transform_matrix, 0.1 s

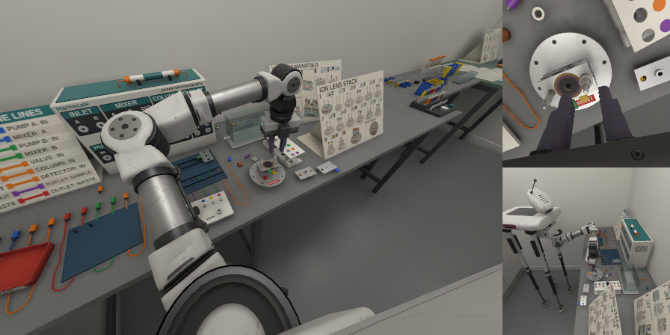R 663 -225 132, 0 0 -100, -2 -100 0, 28. Base. Camera 248 -21 506, 67 -18 -71, -26 -96 0
matrix: 1.000 -0.021 0.002 0.663 -0.021 -1.000 0.002 -0.225 0.002 -0.002 -1.000 0.132; gripper: 0.028
base: 0.000 0.000 0.000

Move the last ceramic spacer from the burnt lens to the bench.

matrix: 1.000 -0.021 0.003 0.663 -0.021 -1.000 0.003 -0.225 0.003 -0.003 -1.000 0.125
